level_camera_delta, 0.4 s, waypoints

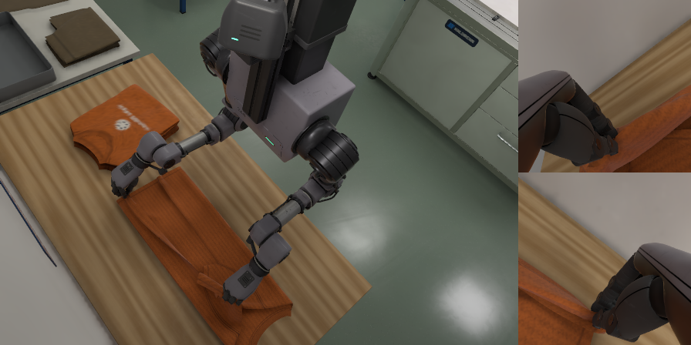R -268 1308 695, -15 98 -13, -74 -20 -64, 0, tips 13 38 124, 21 49 125, 5 52 126, -11 47 122, -28 49 110. L 108 1247 348, -15 98 -14, 74 20 65, 0, tips 14 -38 125, 21 -51 126, 5 -49 127, -11 -47 122, -28 -48 109. Base. Camera 1362, 14 84 53, 99 -16 0

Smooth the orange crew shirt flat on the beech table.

R506509505498500503500t508541476i498476488m500487493r500500500l500501500 L520529517498500503500t507456475i498526488m500514492r500500500l500499500 B500500500
